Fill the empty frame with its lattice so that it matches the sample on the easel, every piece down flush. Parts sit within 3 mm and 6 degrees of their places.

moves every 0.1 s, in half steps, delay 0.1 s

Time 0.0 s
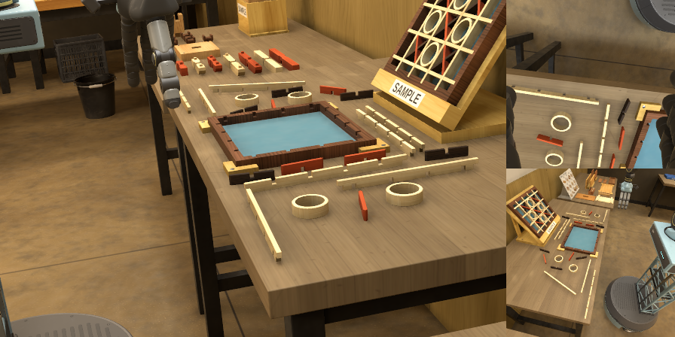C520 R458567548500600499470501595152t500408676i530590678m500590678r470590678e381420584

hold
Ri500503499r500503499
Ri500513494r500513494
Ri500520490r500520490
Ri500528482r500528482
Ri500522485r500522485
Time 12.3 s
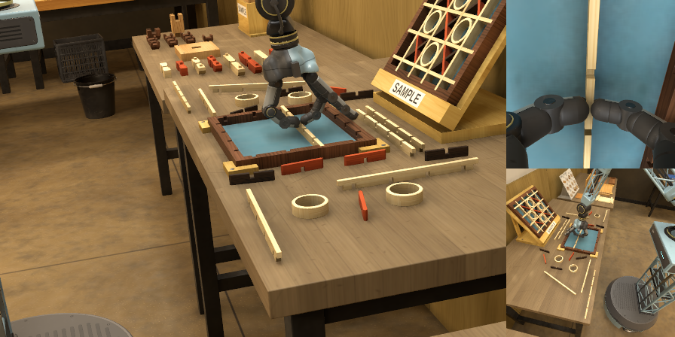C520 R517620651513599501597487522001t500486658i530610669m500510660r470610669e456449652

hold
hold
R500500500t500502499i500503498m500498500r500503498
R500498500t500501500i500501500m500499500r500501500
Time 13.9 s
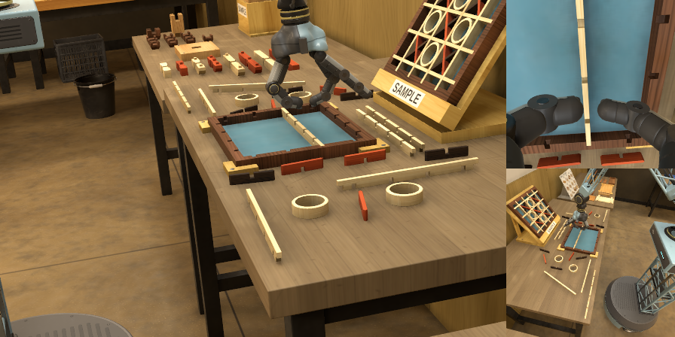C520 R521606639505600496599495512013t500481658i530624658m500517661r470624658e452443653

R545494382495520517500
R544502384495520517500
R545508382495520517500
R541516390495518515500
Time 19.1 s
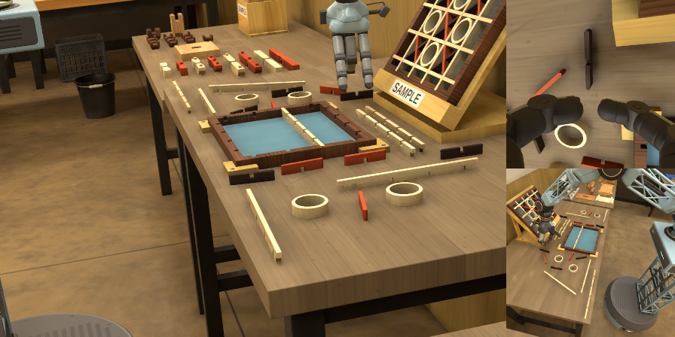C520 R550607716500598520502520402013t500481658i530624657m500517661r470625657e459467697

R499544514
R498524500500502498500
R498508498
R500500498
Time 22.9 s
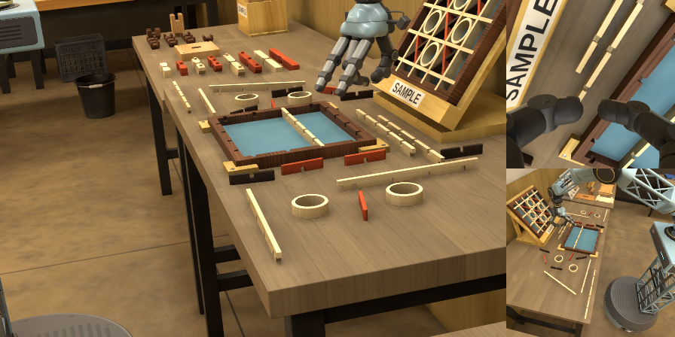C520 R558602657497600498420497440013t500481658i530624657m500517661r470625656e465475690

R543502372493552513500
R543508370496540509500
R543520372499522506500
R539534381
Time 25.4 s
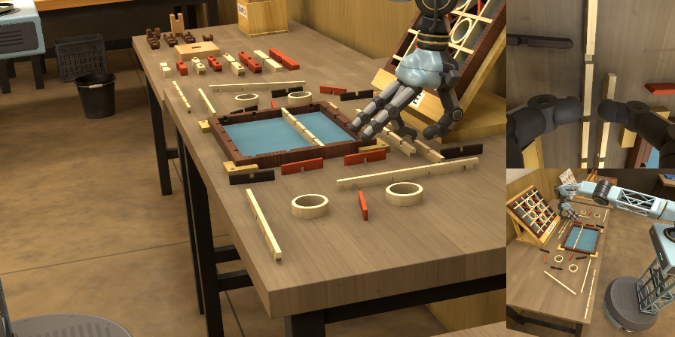C520 R573619609485599496404485477012t500481658i530624657m500517660r470625656e477521647

R500504500t500505500m500494500
Rt500504500m500494500
Rt500504500
R500502500t500500499m500498499
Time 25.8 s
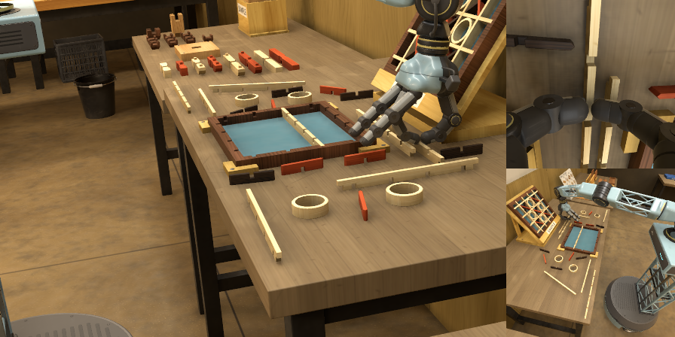C520 R573621609485599496404485477001t500486658i530624657m500510661r470625657e477523647

Rt500501498i500498501m500495496r500496503
Ri500494505m500494495r500493506
Rt500503498i500493506m500494496r500493506
Ri500492506r500492506
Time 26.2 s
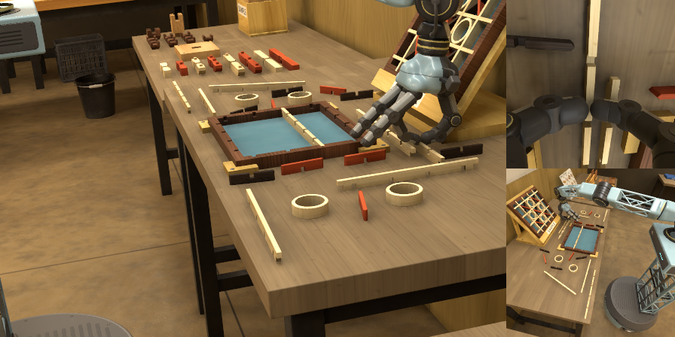C520 R573621609485599496404485477001t500486658i530622659m500510661r470622659e477523647

R500496500i500492506r500492506
R500490500i500492506r500492506
R500480500i500492505r500492505
R500476500i500492505r500492505
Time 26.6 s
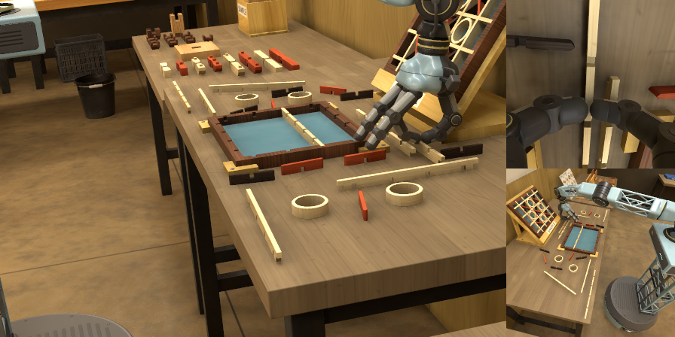C520 R573620609485599496404485477001t500485658i530612667m500509660r470612667e477521647

R500482500
Ri500495503r500494503
hold
hold
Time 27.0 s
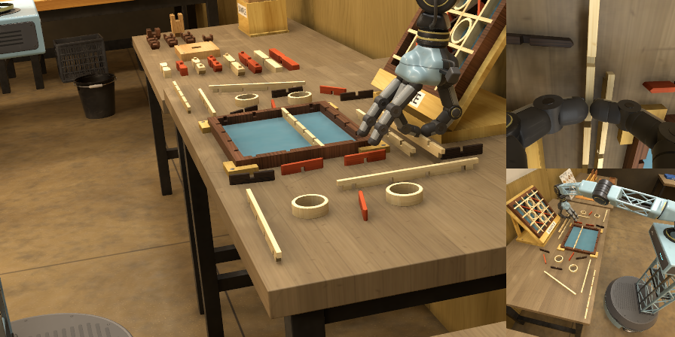C520 R573617609485599496404485477001t500485658i530605671m500509660r470605671e477520648

R500480500
R497464504
R483462517
R464474530
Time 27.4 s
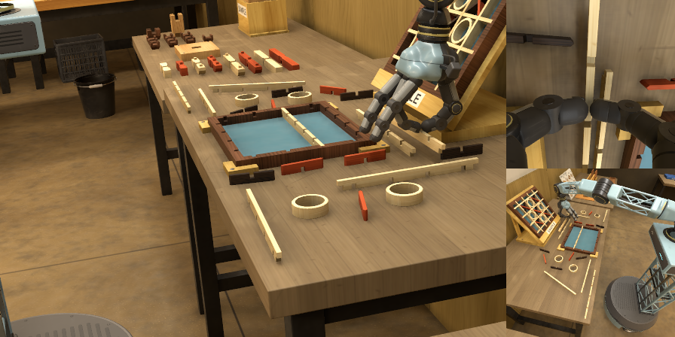C520 R573613609485599496404485477001t500485658i530603673m500509660r470602673e477513652

R456478539500500498500
R447482545
R437488553
R429494564500500500500
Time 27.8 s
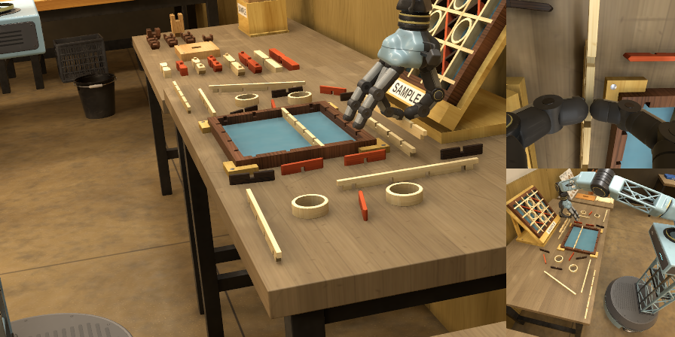C520 R565609616487599497404487477001t500485658i530603673m500509660r470602673e476499664

R420498570
R413502575500500498500
R415508573
R427514565e468460563
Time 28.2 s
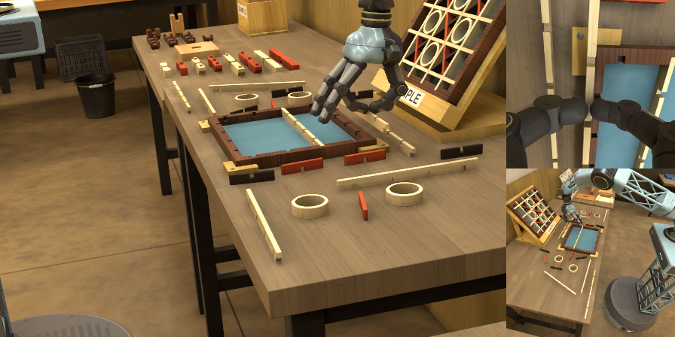C520 R548609630489599497403488477001t500485658i530603673m500509660r470602673e469482681

R451522542e482488541
R474526521e494504519
R491518506502500500500e501506504
Re502504500
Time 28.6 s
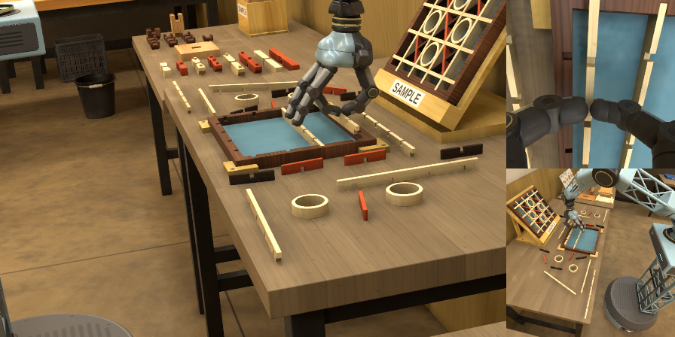C520 R537614641489599497403488477001t500485658i530603673m500509660r470602673e464477690

R500500500
hold
hold
hold
R500500500
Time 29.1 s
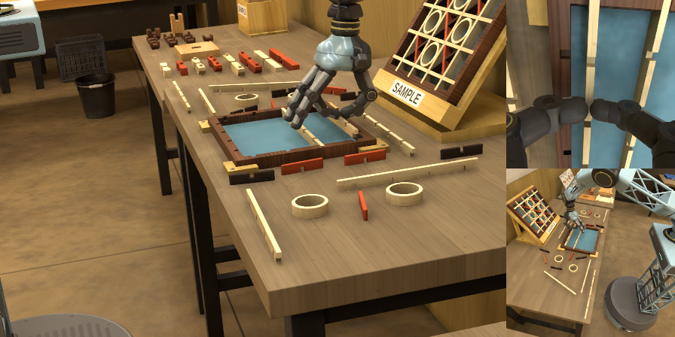C520 R537614641489599498403489477001t500485658i530603673m500509660r470602673e465478690

R500506500
R498510500
R498512500
R498510500
R500510500
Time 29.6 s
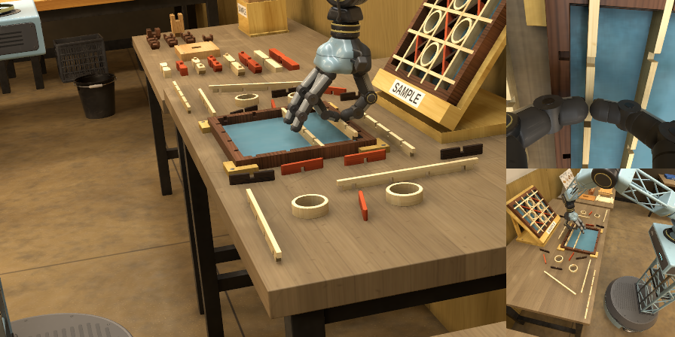C520 R537616641489599498403489477001t500485658i530603673m500509660r470602673e465479690

R500512500
R498512500
R498510500
hold
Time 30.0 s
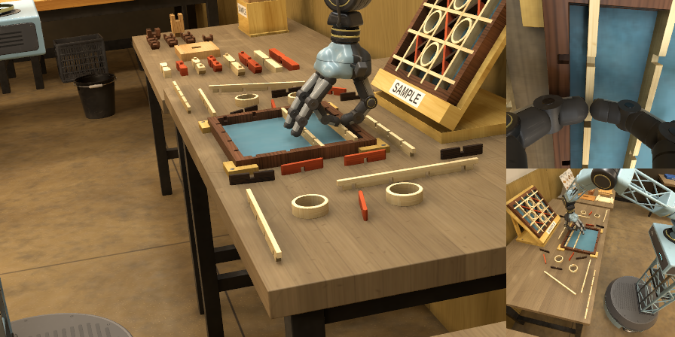C520 R537618641489599498403489477001t500485658i530603673m500509660r470602673e466480690

hold
hold
Rt500502499m500497499
Rt500499500m500499500
R500498500m500501500
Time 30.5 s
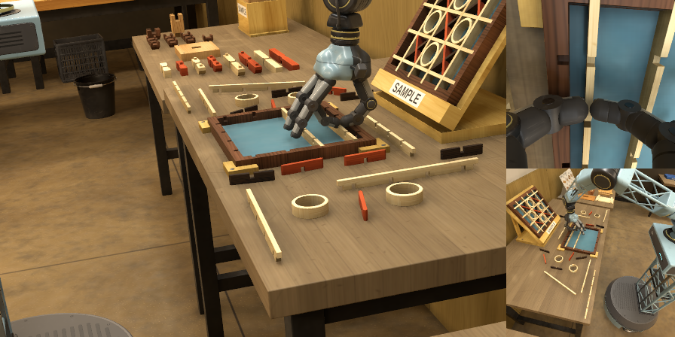C520 R537619641489599498403489477001t500485658i530603673m500509660r470602673e466480690

hold
R500496500t500498500i500501499m500502500r500501499
R502494500t500495500i500511493m500506500r500512493
R508482500500502498500i500516489m500507500r500517489
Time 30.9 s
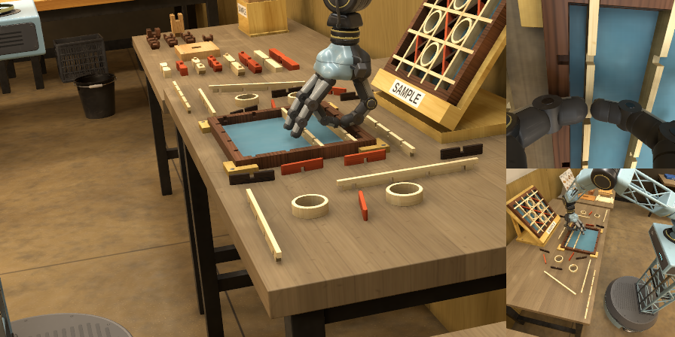C520 R537619641489599498403489477002t500485658i530603673m500510661r470602673e466480690

R522470500501500496500t500497500i500516489r500517489
R557468499501500494500i500512491r500511492
R588480496500500492500i500508494r500508494
R596502496500500492500i500505496
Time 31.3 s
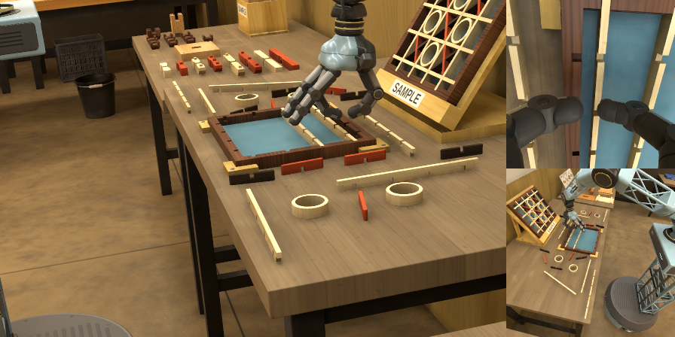C520 R542613641492600498403491477013t500481658i530620661m500517661r470620661e466479689

R582518497502500490500
R549528497r500501499
R523532498
R506522501
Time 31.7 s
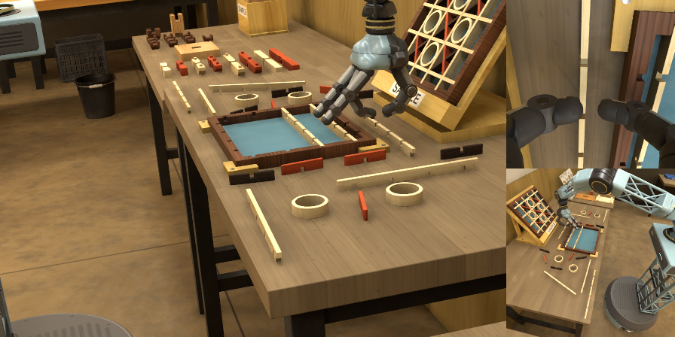C520 R559616640496600499403496478013t500480658i530625657m500517661r470624657e470489683

R502508502
Rr500502498
R498500500500500498500
hold
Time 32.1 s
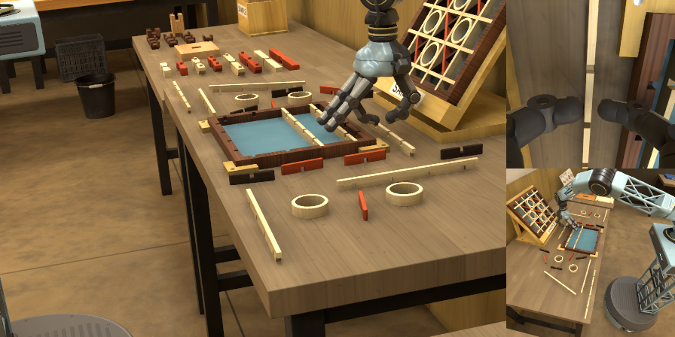C520 R559619640497600499403497478013t500480658i530625657m500517661r470623659e471491682

hold
R500510500t500502500m500498500r500502498
R502520500t500505500m500494500
R500516500t500505500
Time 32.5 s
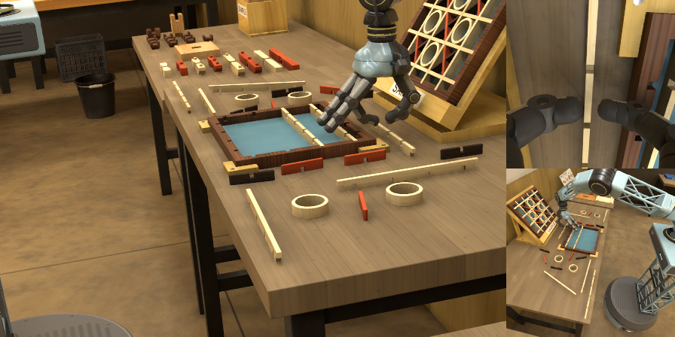C520 R559619640498600499403497477013t500481658i530625657m500517661r470622659e471491682

Rt500505500m500494500
Rt500504500m500494500
R500500500t500504500
Rt500501500m500499500
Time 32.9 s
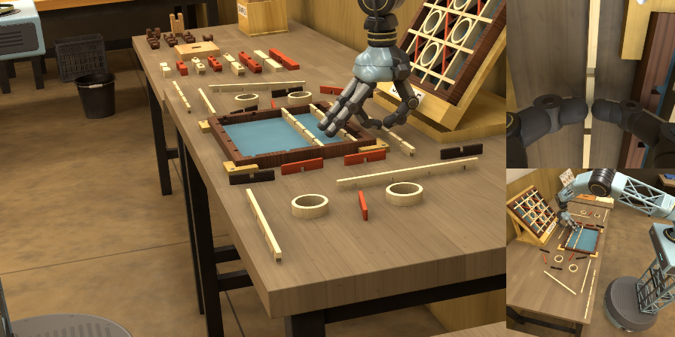C520 R559621640498600499403497478001t500486658i530625657m500510661r470622660e471493682

Rt500501498i500499501m500496497r500502498
Ri500496504m500495496r500498501
Rt500502498i500494505m500494496r500497503
R500496500i500493505m500495498r500497503
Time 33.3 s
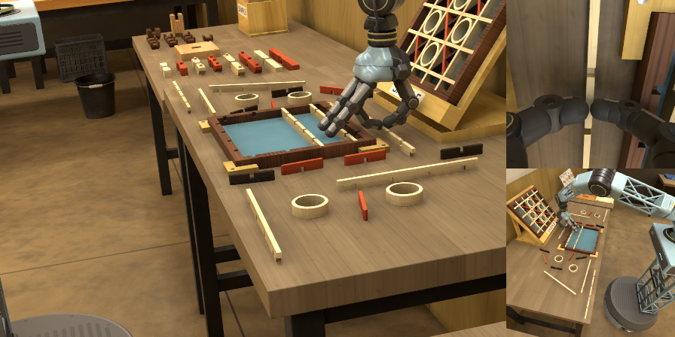C520 R559621640498600499403497478001t500486658i530624658m500510661r470620661e471493682

R500474500i500495504r500499501
R494450501i500493505r500498501
R460438505i500492506r500499501
R421446509i500494504m500495497
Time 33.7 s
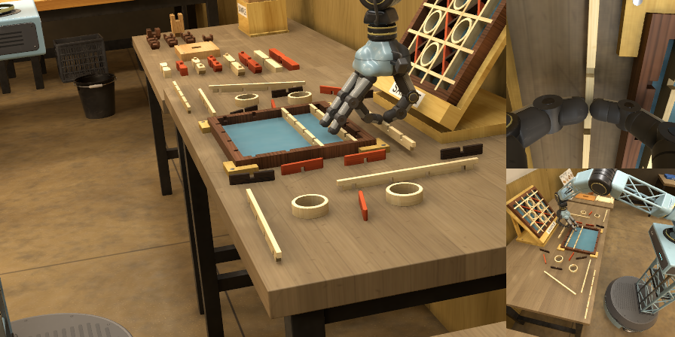C520 R559616640498600499403498478001t500485658i530616664m500509661r470616665e470489683

R394464512i500496503r500497502
R381480514i500498501r500499501
R377494513
R377498513r500499500e456436530
